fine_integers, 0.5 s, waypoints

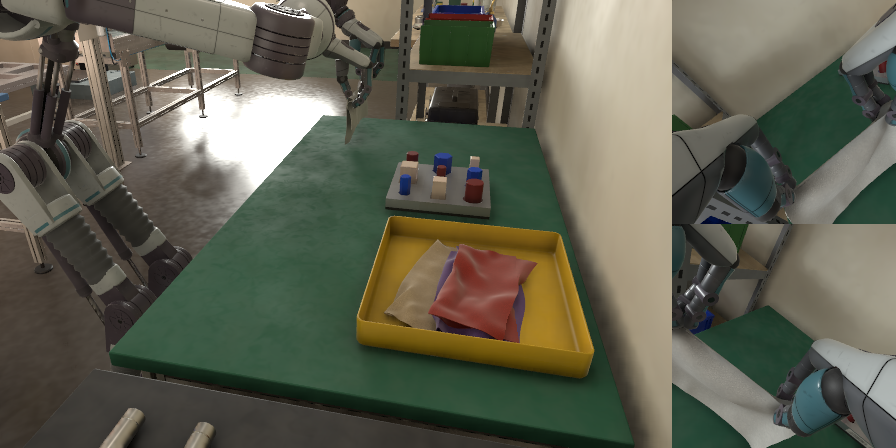R 559 383 927, 4 0 -100, 99 14 4, 0, tips 22 50 154, 31 67 156, 5 61 155. L 560 577 948, 5 -1 -100, -99 13 -5, 0, tips 22 -46 153, 30 -59 154, 5 -55 152. Base. Camera 840 -1034 1303, -20 86 -47, 97 23 0
55900,38252,92750,20424,23420,419,0,2248,4966,15381,3087,6749,15581,526,6054,15460,56002,57657,94798,-20502,23360,-686,0,2151,-4555,15257,3024,-5903,15377,486,-5501,15176,0,0,0

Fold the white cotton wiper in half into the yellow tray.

55948,37596,93749,20428,23429,421,0,2415,7614,14311,2891,4862,14759,643,5253,15022,56052,56970,95879,-20490,23354,-658,0,2605,-8042,13679,2782,-3555,14177,702,-4856,14764,-4,-5,0
